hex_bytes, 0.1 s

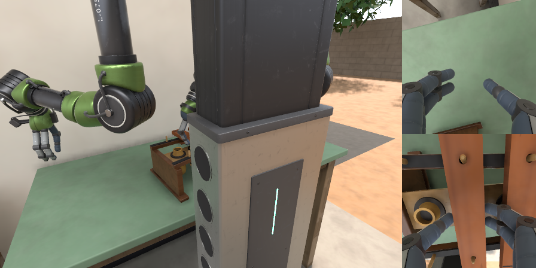R -41 327 753, 1 100 1, 81 -1 59, 44, tips 0 -31 145, 12 30 147, -12 30 147. L -509 304 637, 0 100 0, -18 0 98, 44, tips 0 31 146, 12 -30 147, -12 -30 147. Base. Camera 475, -2 38 93, 100 4 0

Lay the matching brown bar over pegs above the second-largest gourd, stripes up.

82681473E7FF7FE81C9738007DE80080081D80180081D800800800800800800800A78800800800800800800800800800800800800
